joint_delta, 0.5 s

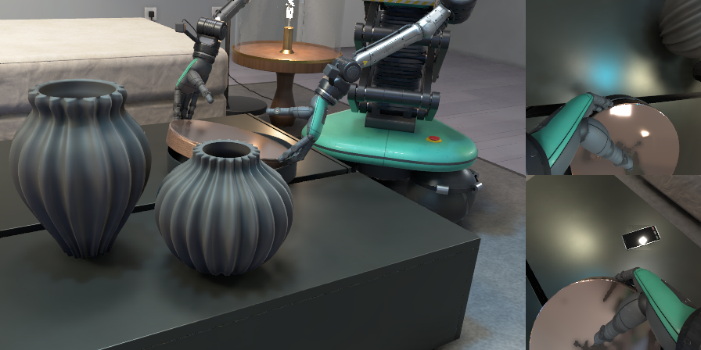R joints 4 44 9 91 39 -50 117, 500 -485 394, 59 42 -69, -15 -78 -61, 96, tips 15 -12 123, 21 107 124, 4 111 124, -12 112 120, -28 104 102. L joints 71 -15 -85 35 48 -28 139, 578 -247 381, 11 -92 -38, -37 -40 84, 96, tips 15 12 123, 21 -106 124, 5 -110 125, -12 -109 121, -28 -104 102. Torso joints 24. Camera 1879 27 810, -90 -21 -37, -25 97 5

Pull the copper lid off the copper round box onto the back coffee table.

R520526507499576448476494t500500500i500497501m499485503r499482505 L522510518560504426524495t500500500m499511502r498509503
